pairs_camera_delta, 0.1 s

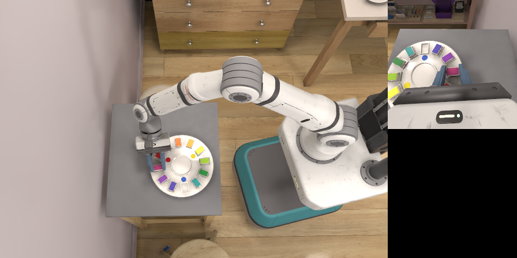R -125 131 1259, 10 86 49, -99 14 -4, 31. Base. Camera 2072, 0 -33 -95

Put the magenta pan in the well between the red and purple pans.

position x=+0 y=+2 z=+5 grip=-5
